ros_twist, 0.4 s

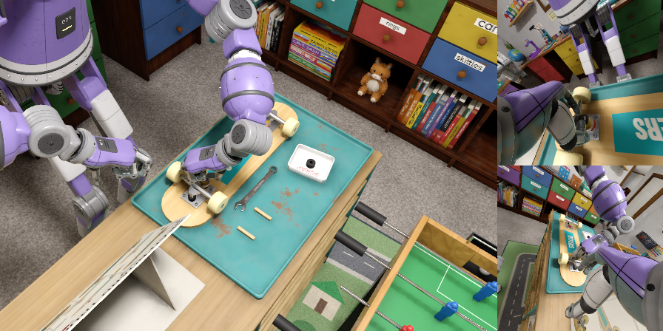R 334 -148 176, 0 0 -100, 50 87 0, 74, tips 14 2 124, 24 91 126, 7 92 125, -10 40 66. L 424 17 66, 0 1 -100, 87 49 1, 7, tips 18 -31 106, 18 -62 108, 6 -44 67, -10 -42 59. Base. Camera 827 -477 967, -30 53 -79, 80 59 9

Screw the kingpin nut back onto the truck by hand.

right_twist: {linear: {x: 0.000, y: 0.000, z: 0.000}, angular: {x: 0.00, y: 0.00, z: 0.00}}
right_gripper: {position: 0.075}
right_thumb: {thumb_x: 0.000, thumb_y: 0.000, thumb_z: 0.000}
right_index: {index_x: 0.000, index_y: 0.000, index_z: 0.000}
right_middle: {middle_x: 0.000, middle_y: 0.000, middle_z: 0.000}
right_ring: {ring_x: 0.000, ring_y: 0.000, ring_z: 0.000}
left_twist: {linear: {x: 0.007, y: 0.005, z: -0.002}, angular: {x: 0.01, y: 0.00, z: 2.06}}
left_gripper: {position: 0.008}
left_thumb: {thumb_x: 0.000, thumb_y: 0.000, thumb_z: 0.000}
left_index: {index_x: 0.001, index_y: -0.002, index_z: 0.000}
left_middle: {middle_x: 0.000, middle_y: 0.000, middle_z: 0.009}
left_ring: {ring_x: 0.000, ring_y: 0.003, ring_z: 0.010}
cmd_vel: {linear: {x: 0.000, y: 0.000}, angular: {z: 0.000}}
